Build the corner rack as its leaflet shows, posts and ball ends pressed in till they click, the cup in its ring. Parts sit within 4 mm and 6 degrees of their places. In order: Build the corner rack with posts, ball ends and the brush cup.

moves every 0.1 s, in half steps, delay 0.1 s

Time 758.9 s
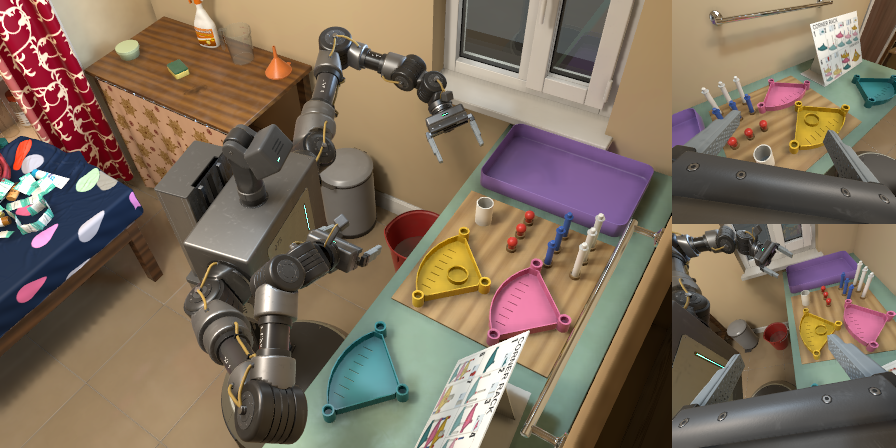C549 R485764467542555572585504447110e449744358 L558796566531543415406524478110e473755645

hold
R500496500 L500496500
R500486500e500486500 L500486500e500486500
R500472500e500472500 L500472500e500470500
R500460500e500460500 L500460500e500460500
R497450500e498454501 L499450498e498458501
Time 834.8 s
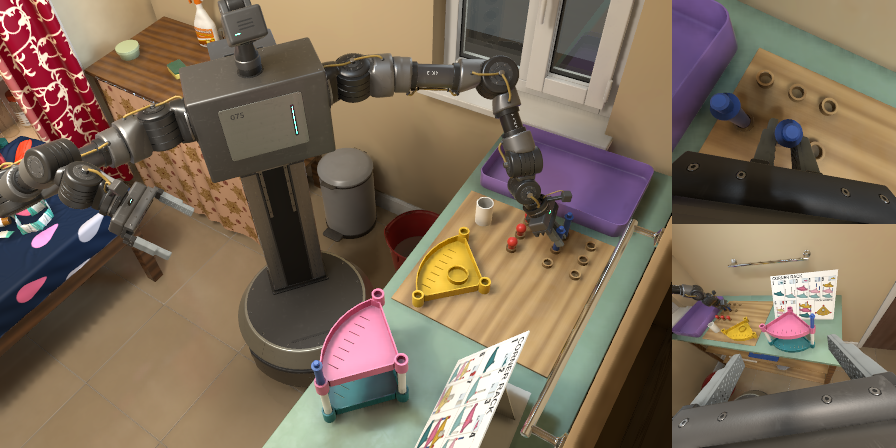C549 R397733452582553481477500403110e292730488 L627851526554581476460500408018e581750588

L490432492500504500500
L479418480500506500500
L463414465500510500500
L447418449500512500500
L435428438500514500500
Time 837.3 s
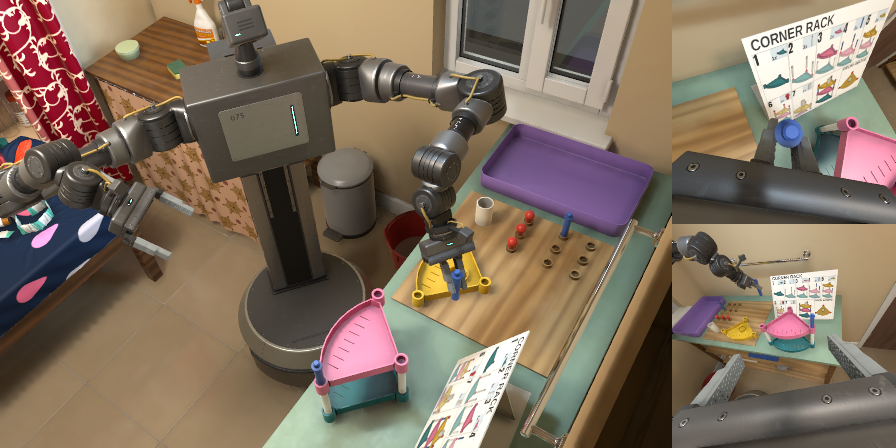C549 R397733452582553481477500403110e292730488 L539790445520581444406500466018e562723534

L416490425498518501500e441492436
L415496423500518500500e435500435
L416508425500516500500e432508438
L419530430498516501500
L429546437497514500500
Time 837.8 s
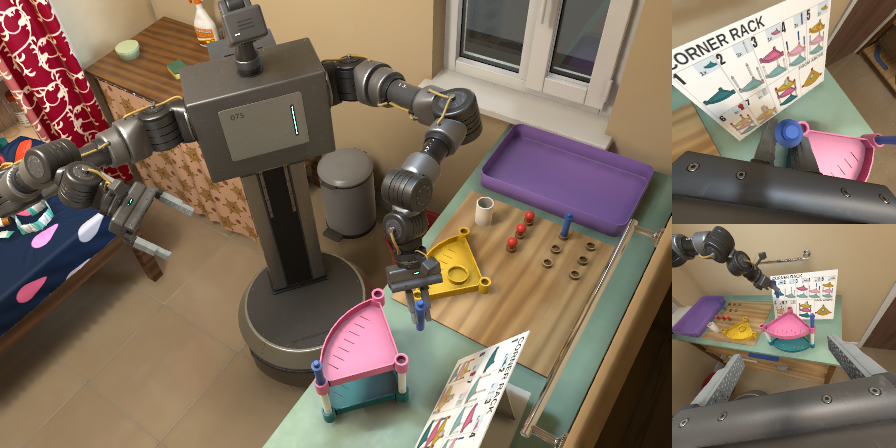C549 R397733452582553481477500403110e292730488 L517790425511581442402500482018e545722516

L448556453499510498500
L471556472500506500500
L489542491
L497526500
L501510502
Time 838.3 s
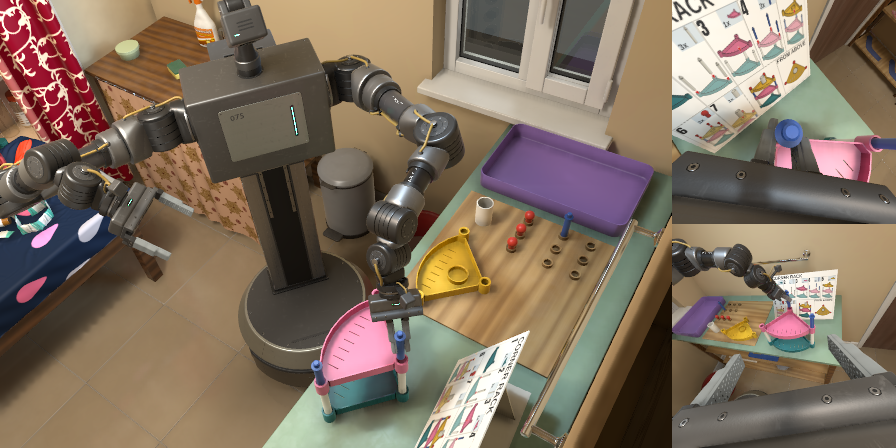C549 R397733451582553481477500403110e292730488 L507802417507581441401500488018e535731507

hold
hold
L501506502
L503512500499500498500
L503522500
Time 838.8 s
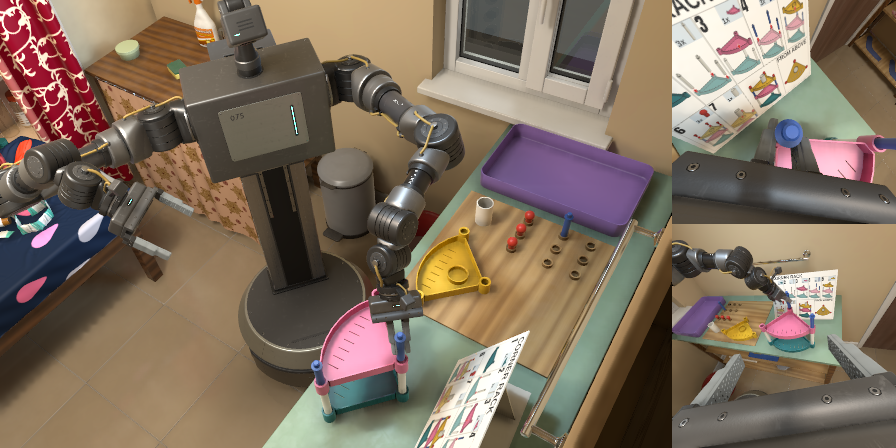C549 R397733452582553481477500403110e292730488 L507804417507581441401500488018e535732507

L501526502
L501528502
L500526500
L500522500
L500520503
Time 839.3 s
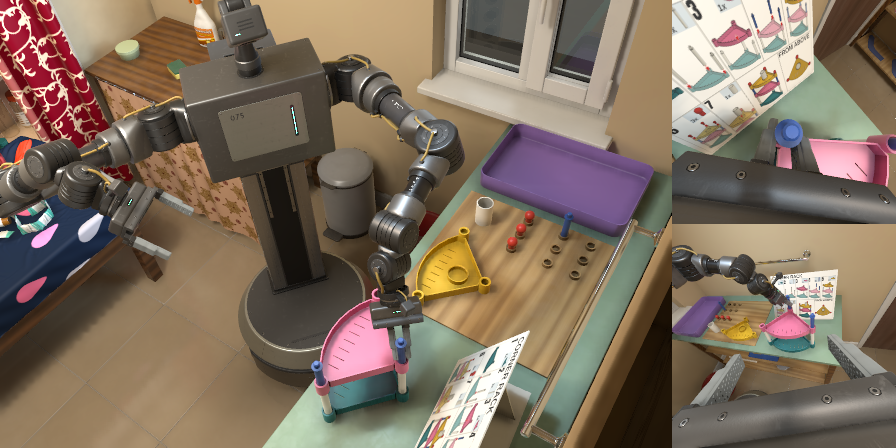C549 R397733452582553481477500403110e292730488 L507810417507580441401500488018e535736507

L500522500
L500524500
L502524499
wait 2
L502512499
L500504500503500500522
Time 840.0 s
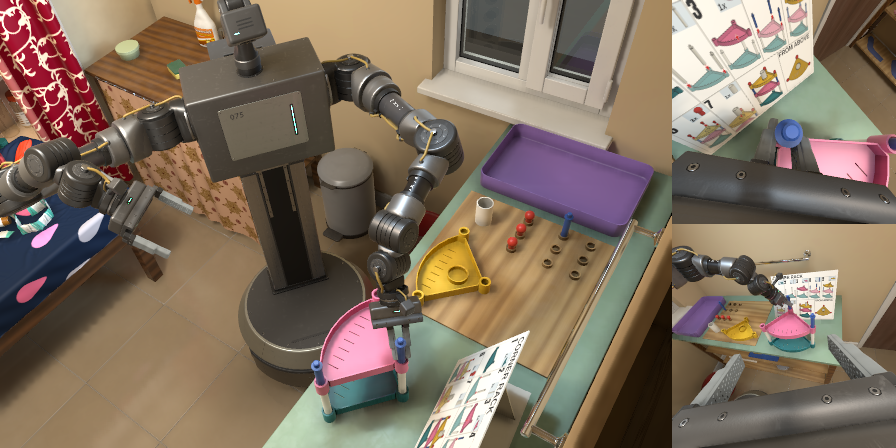C549 R396733452582553480477500403110e292730488 L507810417508580440401500488018e535737507

L500502500
hold
L500500500
hold
hold
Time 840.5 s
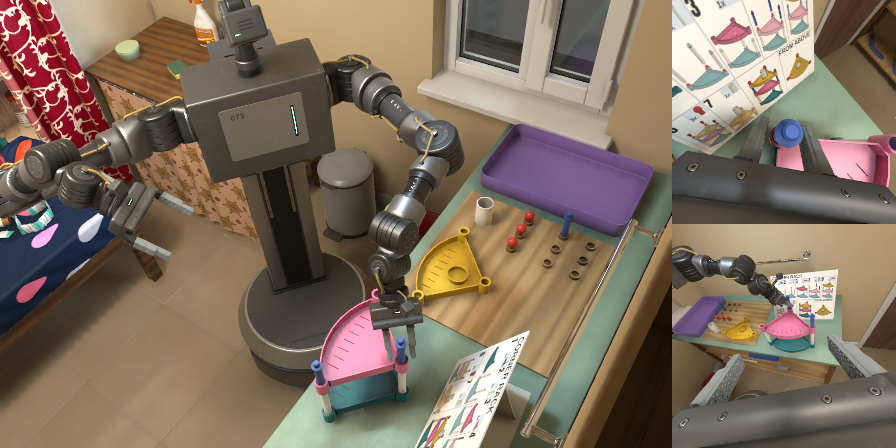C549 R397733452582553481477500403110e292730488 L507810417507581441401500488040e535736507

hold
hold
L501480504
L500456510
L500434524500498500500
L503426542500494500500e519442521
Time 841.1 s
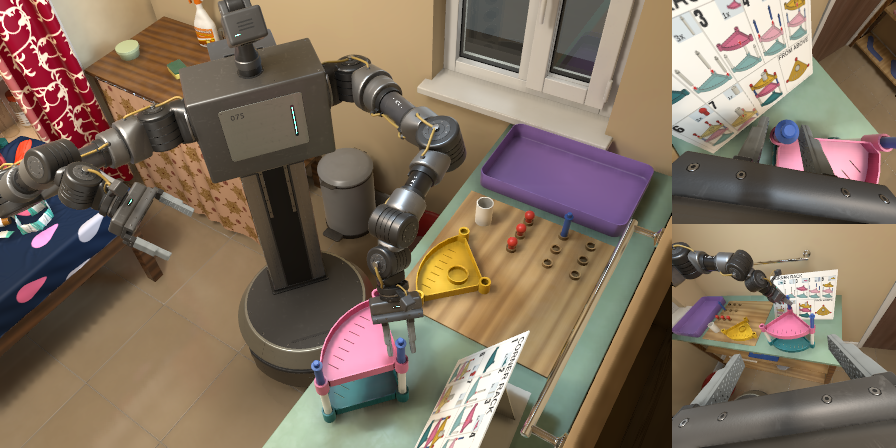C549 R397733452582553481477500403110e292730488 L507804418507580441401500488040e536734507

L516428562500490500500e533440533
L536440580503488500500e548452544
L555458589503486500500
L568472591503484500500
L576486588503482500500
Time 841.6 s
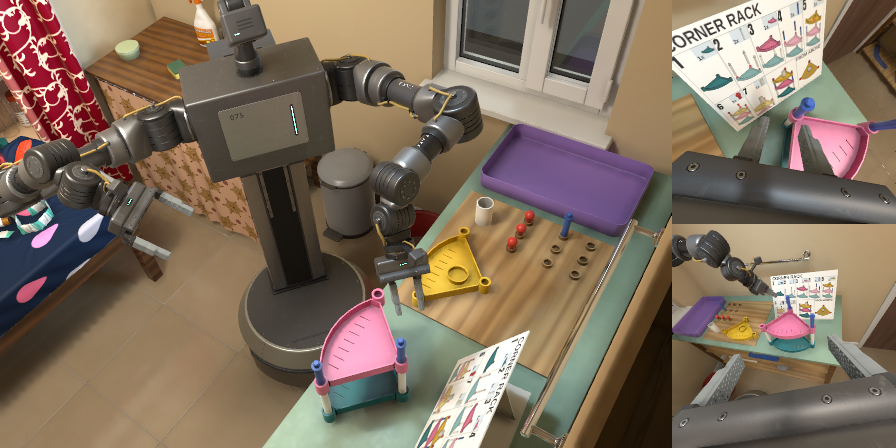C549 R397733452582553481477500403110e292730488 L515789436513581442402500478040e546721517

L578492584503480500500
L583498584502480499500e554488567
L583504581502480499500e549480571
L588508580503478500500e545482571
L588510580501476502500e546496573
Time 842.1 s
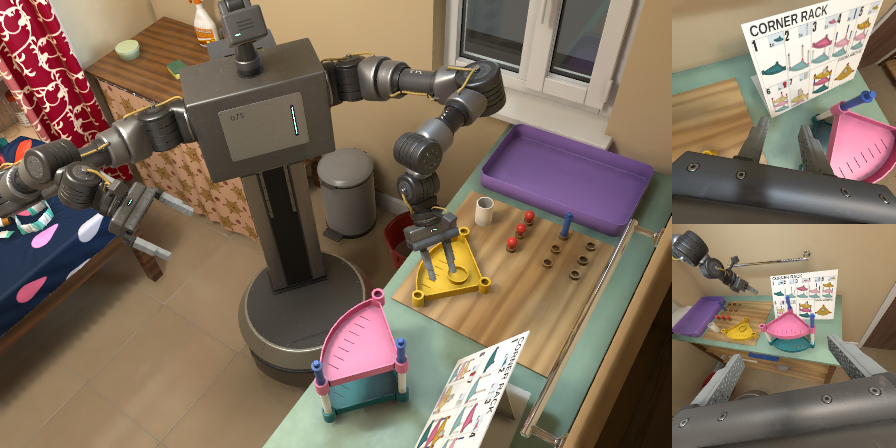C549 R397733452582553481477500403110e292730488 L538788460524581447408500460040e563717538

L588514578501476502500e540496572
L587518576503476500500e536494572
L586518574503476500500
L587518576502476499500
L586520574502476499500
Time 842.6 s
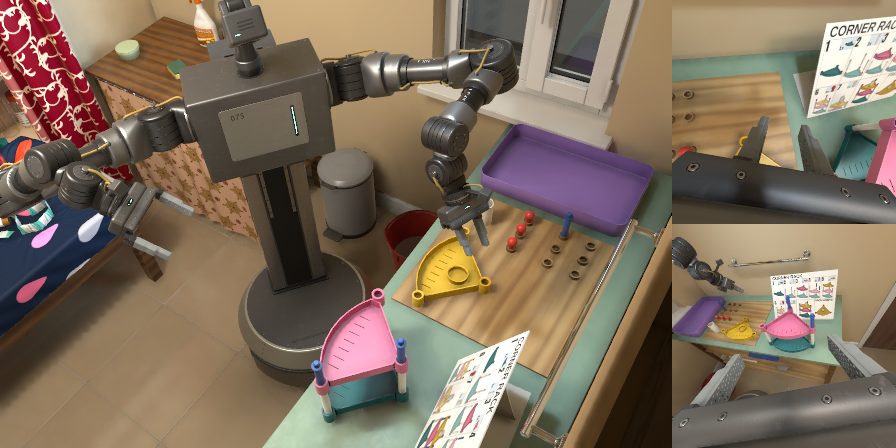C549 R397733452582553481477500403110e292730488 L558792478533582453418500443040e571717553

L590522576503476500500
L589524575501476502500
L589524575500476500500e521530576
L587528576500476500500e517528576
L585526573500476500500
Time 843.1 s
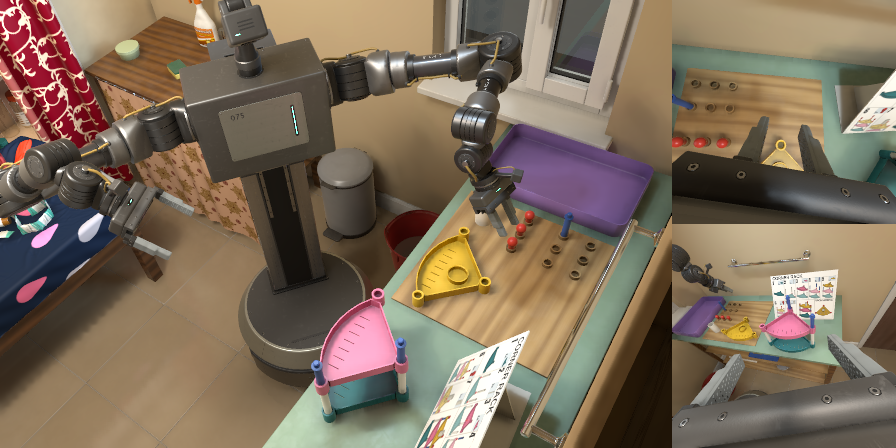C549 R397733452582553481477500403110e292730488 L581798497541582461432500427040e579726574

L585530573501476502500
L584530571501478502500
L585534573502478499500
L585534573502480499500
L582538572500480500500
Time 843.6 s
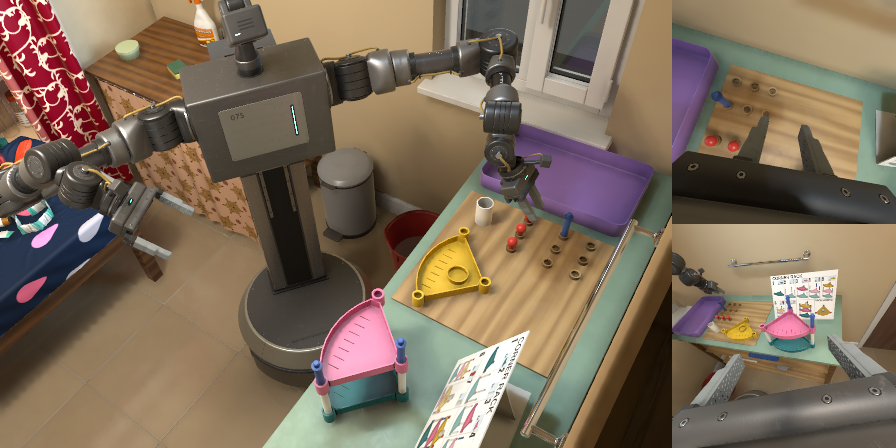C549 R397733452582553481477500403110e292730488 L603806516547583471448500415040e581735592

L581540570500480500500
L580544569500482500500
L579548567500484500500
L574558561500486500500
L568568555500486500500
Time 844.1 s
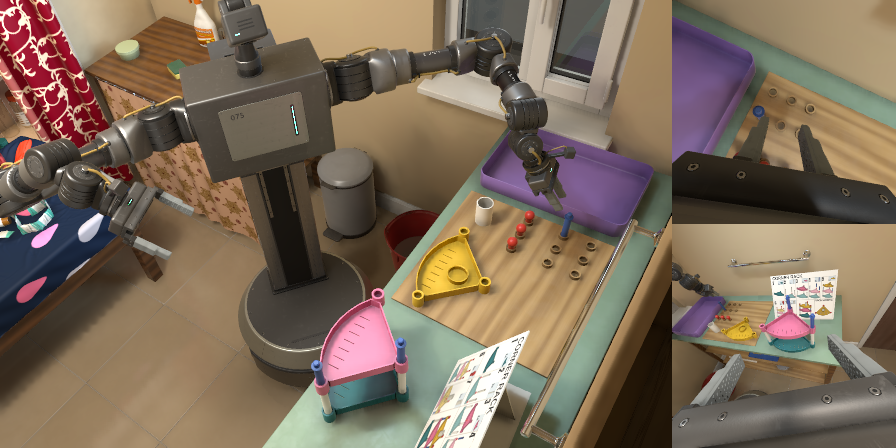C549 R397733452582553481477500403110e292730488 L624817533551584479462500407040e580742606

L547566536500490500500
L530560518500494500500
L512542504
L503526500
L498510497499500498500
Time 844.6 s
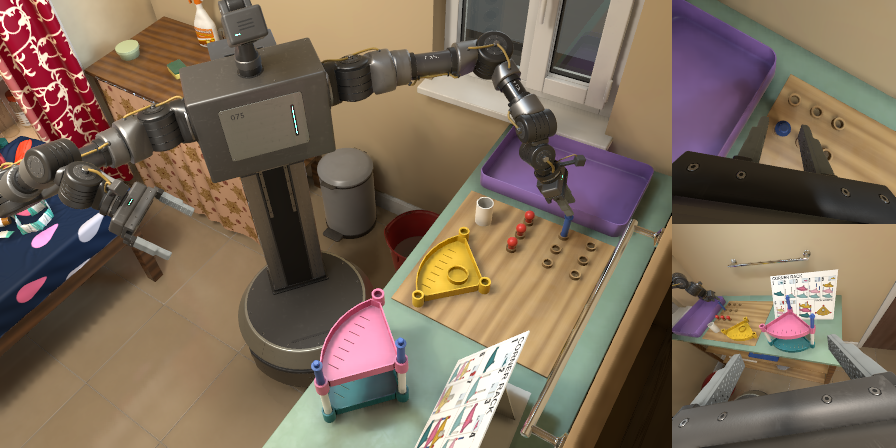C549 R397733452582553481477500403110e292730488 L633832540552584483468500405040e580744605

hold
hold
L500500500
hold
L502510499
L503524500
